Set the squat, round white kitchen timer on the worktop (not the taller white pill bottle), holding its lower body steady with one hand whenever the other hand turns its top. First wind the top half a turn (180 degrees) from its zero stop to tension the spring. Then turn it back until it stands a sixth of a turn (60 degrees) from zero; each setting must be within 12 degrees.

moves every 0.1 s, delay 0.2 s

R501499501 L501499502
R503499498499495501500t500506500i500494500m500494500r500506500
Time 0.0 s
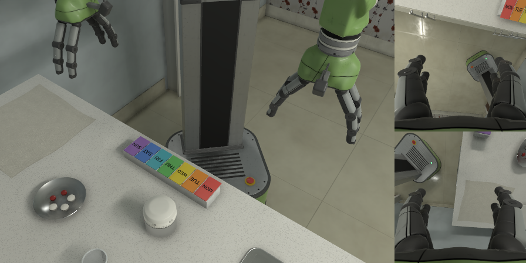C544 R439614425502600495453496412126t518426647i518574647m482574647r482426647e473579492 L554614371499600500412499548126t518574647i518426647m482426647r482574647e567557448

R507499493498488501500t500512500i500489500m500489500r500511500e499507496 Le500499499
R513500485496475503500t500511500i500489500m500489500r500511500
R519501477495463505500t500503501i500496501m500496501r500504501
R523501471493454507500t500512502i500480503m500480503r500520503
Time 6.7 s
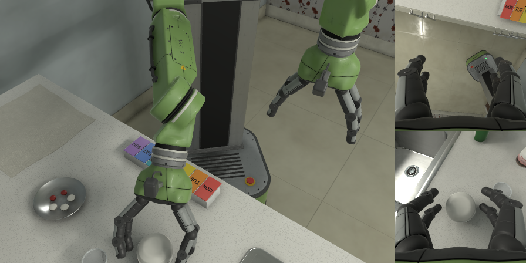C544 R482644320483571432403499523082t518451647i518548647m482548647r482452647e485573436 L554614371499600500412499548126t518574647i518426647m482426647r482574647e567556448

R500500503t500503500i500497500m500497500r500503500
Rt500509500i500491500m500491500r500509500e500503499
Rt500512500i500488500m500488500r500512500
Ri500488500m500488500r500512500e500503499
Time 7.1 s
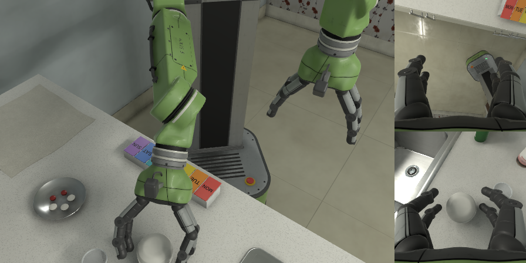C544 R482644320483571432403499523078t518453647i518547647m482547647r482453647e485573436 L554614371499600500412499548126t518574647i518426647m482426647r482574647e567556448

Rt500505500i500495500m500495500r500505500
Rt500504500i500495500m500501500r500501500
Rt500505500m500501500
Rt500503499i500495499m500494499r500506499
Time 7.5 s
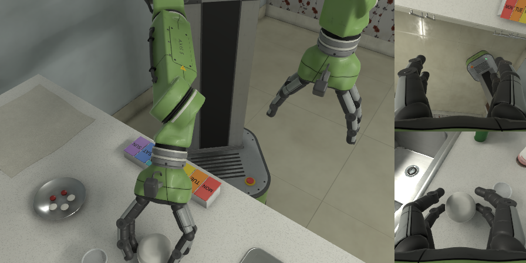C544 R482644320483571432403499523056t518463647i518536647m482538647r482463647e485575437 L554614371499600500412499548126t518574647i518426647m482426647r482574647e567557448

Rt500511498i500482496m500479496r500521496
Rt500521494i500468489m500464489r500535489
Rt500523492i500467486m500459485r500541485
Rt500491502i500515504m500495500r500504500
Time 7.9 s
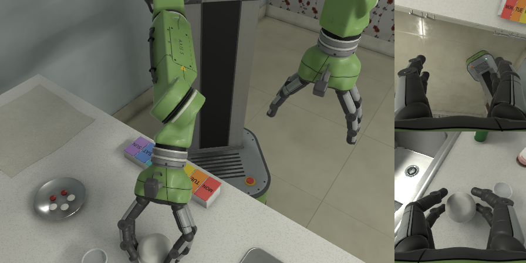C544 R482644320483571432403499523035t518473645i518523644m482537646r482464646e485575437 L554614371499600500412499548126t518574647i518426647m482426647r482574647e567557448

R501498503
R501497503m500493500r500505500
Rm500492500r500507500
Rm500491500r500508500
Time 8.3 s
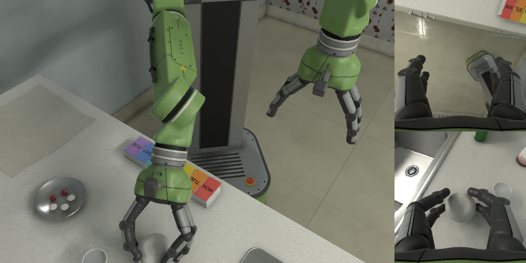C544 R482644320483571432403500523039t518471646i518526646m482537647r482463647e485575437 L554614371499600500412499548126t518574647i518426647m482426647r482574647e567557448

Rm500490499r500509499
Rm500489499r500510499
Rr500511498
Rm500488498r500512498e501494495
Rm500487498r500513498e501489494
R500497502m500486498r500514498 L498499503499500500500t500497500i500504500m500504500r500496500
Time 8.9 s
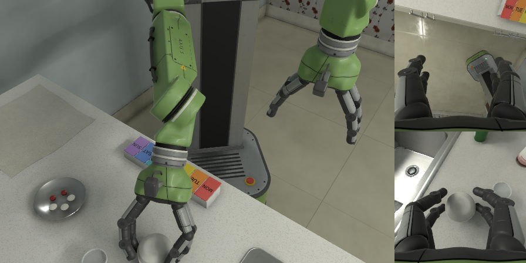C544 R482644320483571432403499523048t518468646i518532647m482536647r482463647e485575437 L554614371499600500412499548126t518574647i518426647m482426647r482574647e567557448

R500490503 L491500506496499500500t500491500i500509500m500509500r500491500
R500481503500501500500m500485497r500515497e500501503 L480500510491497500500t500488500i500512500m500512500r500488500
R499467504500503500500m500484497r500516497e500502507 L464501518485495501500t500490500i500511500m500511500r500489500
R498457507500505500500r500517497 L451501524480494502500t500493500i500504500m500504500r500496500
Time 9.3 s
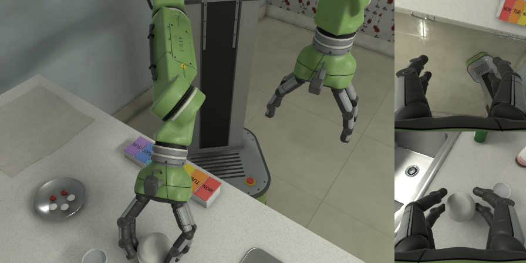C544 R482642320483571432403499523048t518468646i518532647m482536647r482463647e485573437 L552614372499600496412501547118t518567647i518433647m482433647r482567647e566558450

R495451511500508500500m500483496r500518496 L444501527477494502500t500498500
R493453515500512500500m500482496 L441503527475493503500t500497501i500514501m500514501r500486501
R490459521500517500500r500519496 L441505526475493504500t500503500i500502500m500502500r500498500
R489467526500521500500m500481496r500520496 L442506524476494504500t500499500
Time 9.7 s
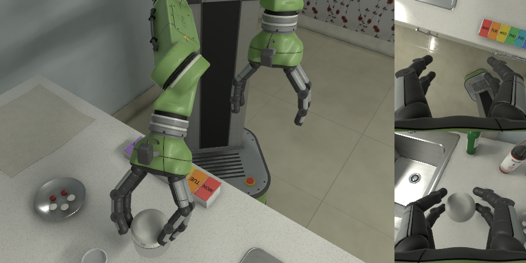C544 R480625323478572434405500532048t518468646i518532647m482536647r482464647e485573441 L532615380498595468408511537103t518559647i518440647m482440647r482560647e560573468

R489475532500524500500m500480495 L457505518481496504500t500499499i500495499m500495499r500505499
R491482533500523500500r500521495e507493510 L479503510
R495490523501515501500m500479495r500522495 L496500503497499501500e499505503
Rm500478495r500523495 Le499502499
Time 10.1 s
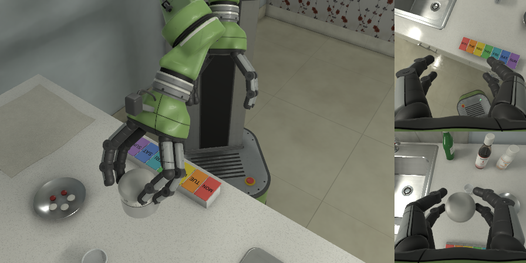C544 R475613335460572442418501557048t518468646i518532647m482536647r482464647e487572446 L511616388497581442405516526100t518558647i518442647m482442647r482558647e556586485

R500499502m500478494r500523494
Rm500477494r500524494
R500499502500500500500r500525494
Rm500476494
